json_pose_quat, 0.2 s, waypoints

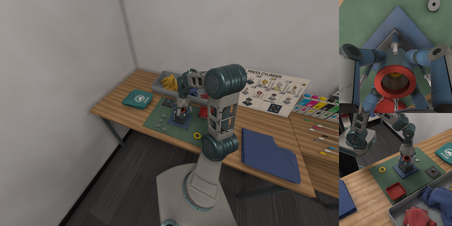R 533 -30 104, 1 0 -100, 83 -55 0, 52, tips 0 -36 157, 35 0 157, 0 35 157, -36 0 157. Base. Camera 16 149 733, 64 -12 -76, -18 -98 0
{"arm": {"position": [0.533, -0.030, 0.104], "rotation": [0.000, 0.880, 0.474, 0.003], "gripper": 0.052, "thumb": [0.000, -0.036, 0.157], "index": [0.035, 0.000, 0.157], "middle": [0.000, 0.035, 0.157], "ring": [-0.036, 0.000, 0.157]}, "base": [0.000, 0.000, 0.000]}

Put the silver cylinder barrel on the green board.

{"arm": {"position": [0.534, -0.030, 0.117], "rotation": [0.000, 0.880, 0.474, 0.002], "gripper": 0.037, "thumb": [0.000, -0.022, 0.152], "index": [0.014, 0.000, 0.148], "middle": [0.000, 0.012, 0.148], "ring": [-0.014, 0.000, 0.149]}}
